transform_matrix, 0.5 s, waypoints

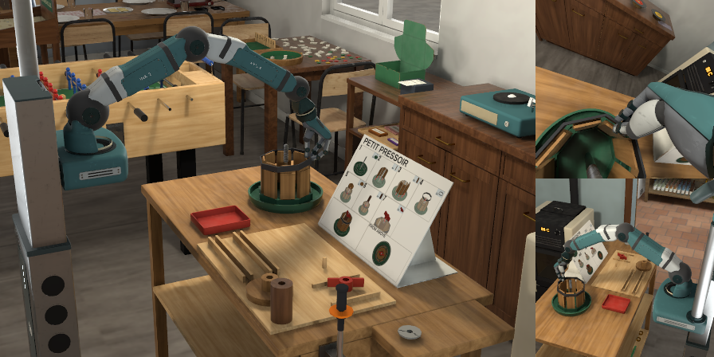R 745 -7 1011, -20 23 -95, 90 -34 -28, 3, tips 15 35 125, 21 51 126, 4 54 125. Base. Camera -367 -2143 1882, 38 85 -37, 91 -41 0
matrix: 0.385 0.900 -0.205 0.745 0.912 -0.338 0.231 -0.007 0.139 -0.276 -0.951 1.011; gripper: 0.003; thumb: 0.015 0.035 0.125; index: 0.021 0.051 0.126; middle: 0.004 0.054 0.125
base: 0.000 0.000 0.000

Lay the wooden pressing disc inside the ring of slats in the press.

matrix: 0.385 0.898 -0.213 0.746 0.912 -0.335 0.235 -0.007 0.140 -0.285 -0.948 1.012; gripper: 0.043; thumb: 0.015 0.019 0.124; index: 0.021 0.075 0.125; middle: 0.004 0.074 0.125
